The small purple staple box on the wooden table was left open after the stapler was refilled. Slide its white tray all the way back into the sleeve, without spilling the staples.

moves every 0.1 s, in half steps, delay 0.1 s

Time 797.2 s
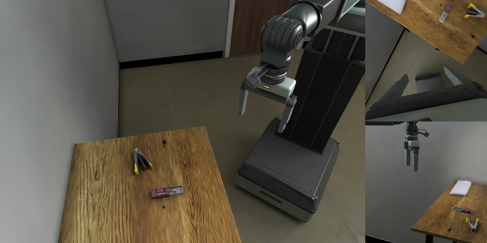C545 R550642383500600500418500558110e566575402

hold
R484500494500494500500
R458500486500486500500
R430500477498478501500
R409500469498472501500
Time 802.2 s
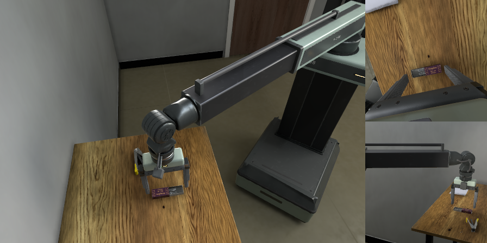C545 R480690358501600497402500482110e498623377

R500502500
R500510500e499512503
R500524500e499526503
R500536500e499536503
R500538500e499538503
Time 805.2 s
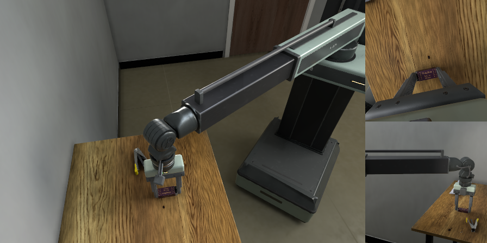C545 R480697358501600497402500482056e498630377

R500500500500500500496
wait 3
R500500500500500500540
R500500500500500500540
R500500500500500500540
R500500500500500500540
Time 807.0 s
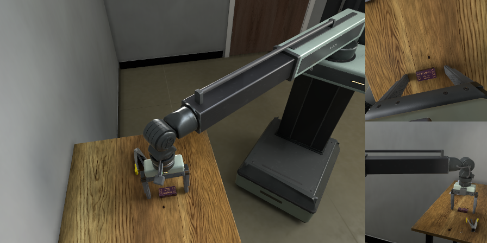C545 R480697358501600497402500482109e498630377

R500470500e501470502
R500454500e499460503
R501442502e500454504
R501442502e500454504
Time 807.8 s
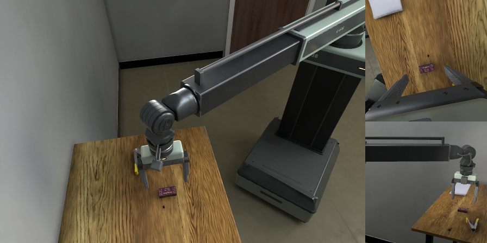C545 R480681358501600496402500482109e498615377

R500464500e500466500
hold
hold
hold
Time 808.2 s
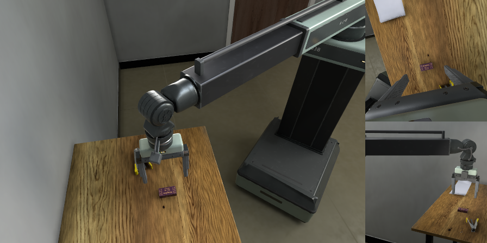C545 R480675358501600496402500482109e498608377

hold
hold
hold
hold
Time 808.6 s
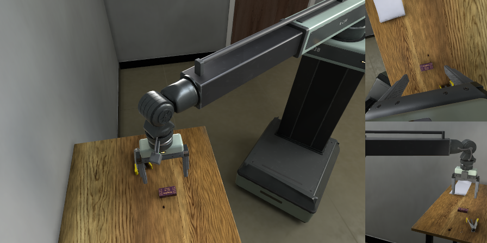C545 R480675358501600496402500482109e498608377

hold
hold
hold
hold
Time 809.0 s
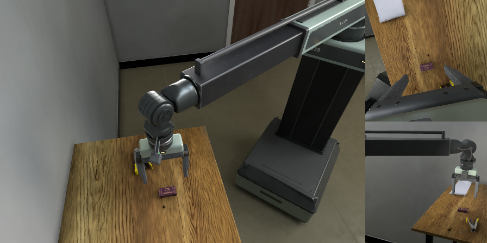C545 R480675358501600496402500482109e498608377

done
